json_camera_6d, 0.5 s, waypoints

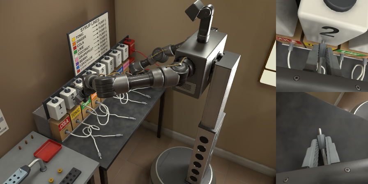R 128 -52 2130, 57 55 61, 24 60 -76, 16. L -394 67 1614, -53 47 71, 47 -54 70, 17. Camera 1295, 1 -78 -62
{"right": {"position": [0.128, -0.052, 2.130], "rotation": [0.786, -0.580, -0.214, 0.236, 0.602, -0.763], "gripper": 0.016}, "left": {"position": [-0.394, 0.067, 1.614], "rotation": [-0.710, -0.701, -0.067, 0.467, -0.540, 0.700], "gripper": 0.017}}

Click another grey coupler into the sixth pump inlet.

{"right": {"position": [0.127, -0.052, 2.130], "rotation": [0.785, -0.581, -0.215, 0.237, 0.601, -0.763], "gripper": 0.000}, "left": {"position": [-0.408, 0.062, 1.619], "rotation": [-0.708, -0.702, -0.070, 0.467, -0.541, 0.700], "gripper": 0.000}}
